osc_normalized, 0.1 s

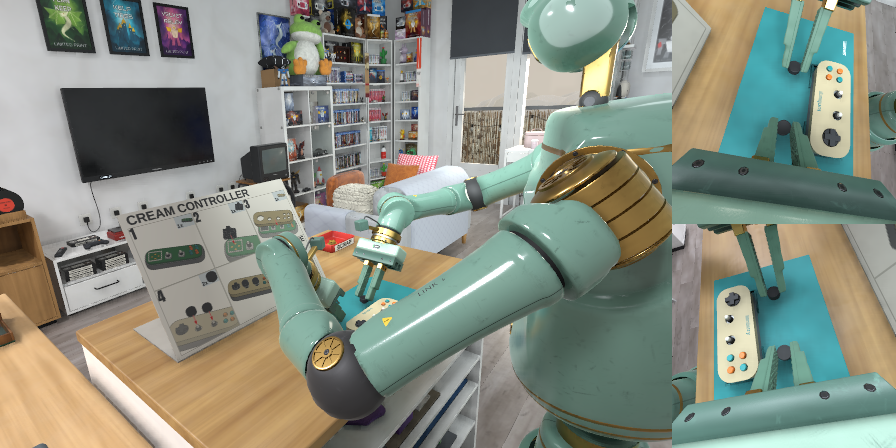R 463 -19 898, 12 61 -78, 98 -19 0, 18. L 483 87 898, -13 -60 -79, -98 20 1, 18. Base. Camera 111 721 1317, 47 -83 -29, -88 -48 -4

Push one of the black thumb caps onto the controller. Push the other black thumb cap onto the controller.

[-0.053, 0.042, 0.042, 0.000, 0.000, 0.000, 0.99, -0.062, -0.015, 0.046, 0.000, 0.000, 0.000, 1.00, 0.000, 0.000, 0.000]
